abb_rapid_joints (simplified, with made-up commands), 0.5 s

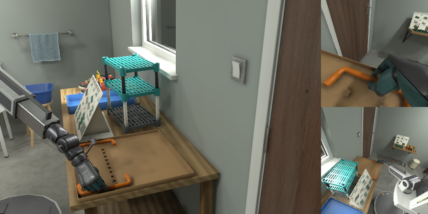R joints 44 66 152 -8 -20 55, 590 -495 18, 50 8 -87, 14 -99 -1, 0, tips 16 34 122, 16 60 122, 7 32 77, -8 29 70, -16 30 61. Torso joints 702. Base. Camera 618 -1507 738, 19 91 -36, 98 -21 -2
MoveAbsJ [44.2,65.9,151.6,-8.5,-20.3,54.9], v10, fine, tool0;
g_MoveTo 0.0;
Set_thumb [16.4,33.9,122.1];
Set_index [16.0,60.2,121.9];
Set_middle [7.1,32.3,77.1];
Set_ring [-8.1,28.8,70.0];
Set_little [-16.4,29.9,60.7];
Set_torso [702.1];
Set_base [0.0,0.0,0.0];

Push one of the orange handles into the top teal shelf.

MoveAbsJ [44.1,67.4,144.7,-8.3,-21.7,54.6], v60, fine, tool0;
Set_thumb [15.9,44.9,118.1];
Set_index [17.0,51.1,119.9];
Set_middle [7.1,31.5,70.8];
Set_ring [-8.0,28.2,64.2];
Set_little [-16.2,30.9,58.0];
